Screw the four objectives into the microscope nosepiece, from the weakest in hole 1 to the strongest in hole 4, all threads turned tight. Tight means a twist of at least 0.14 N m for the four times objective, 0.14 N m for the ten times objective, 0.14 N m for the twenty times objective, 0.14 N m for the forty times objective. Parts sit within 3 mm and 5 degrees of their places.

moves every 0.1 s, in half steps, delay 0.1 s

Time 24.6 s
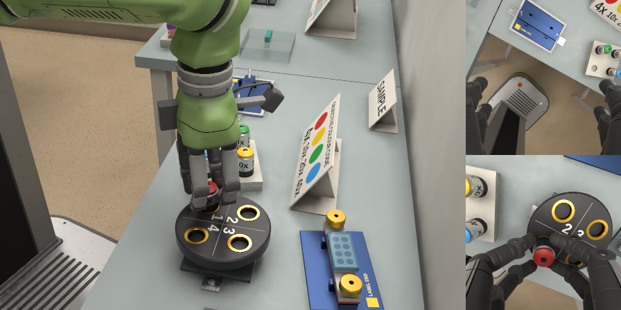C536 R492601364500600500542500409015t519484646i518515647m482516646r482484646e418533385 L472564454519598489525485404126t518574647i518426647m482426647r482574647e401539494

R499498501
hold
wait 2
Rt500504500i500495500m500495500r500505500
hold
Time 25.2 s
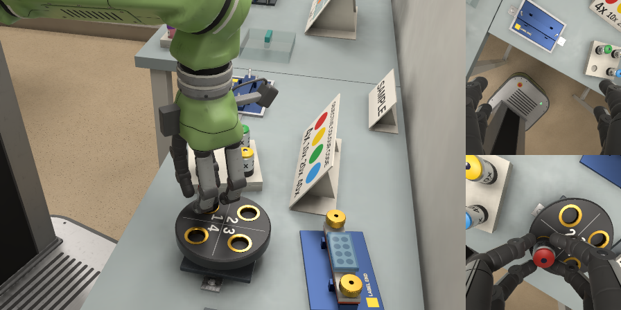C536 R492601364500600500546500411015t519484646i518515647m482515646r482484646e418533385 L472564454519598489525485404126t518574647i518426647m482426647r482574647e401539494

Rt500504500i500495500m500495500r500505500
Rt500504500i500495500m500495500r500505500
Rt500504501i500494500m500495500r500505500
Rt500504500i500500499m500495500r500505500
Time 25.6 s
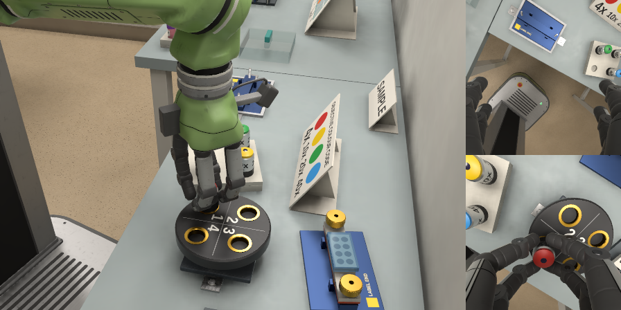C536 R492601364500600500546500411004t519490646i518510647m482509647r482490647e418533385 L472564454519598489525485404126t518574647i518426647m482426647r482574647e401539494

Rt500501500i500497499m500497500r500503500
Rt500504498i500491497m500494497r500506497
Rt500507497i500486495m500490495r500510495
Rm500490495
